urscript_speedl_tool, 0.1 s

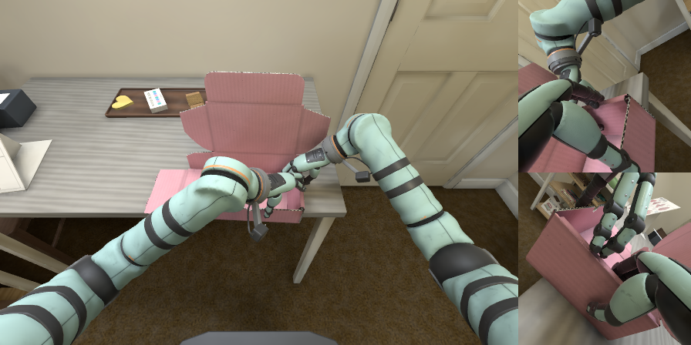R 95 496 351, -16 99 -1, -99 -16 -1, 18, tips 14 26 104, 18 57 105, 4 56 105. L 57 456 275, 15 98 11, -79 19 -59, 81, tips 12 11 103, 17 -90 104, 4 -88 105. Base. Head 0 43. Camera 1333, 0 79 61, 100 0 0

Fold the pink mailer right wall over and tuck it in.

speedl(in_tool([0.000, 0.000, 0.000, 0.00, 0.00, 0.00]), a=5) # right
rq_move(247) # right
set_thumb([0.000, 0.013, 0.001]) # right
set_index([0.000, -0.024, -0.001]) # right
set_middle([-0.001, -0.016, -0.007]) # right
speedl(in_tool([0.008, 0.001, -0.033, 0.00, 0.00, 0.00]), a=5) # left
rq_move(0) # left
set_thumb([0.000, 0.000, 0.000]) # left
set_index([0.000, 0.000, 0.000]) # left
set_middle([0.000, 0.000, 0.000]) # left
set_base([0.000, 0.000, 0.00])
set_head([0.00, 0.00])
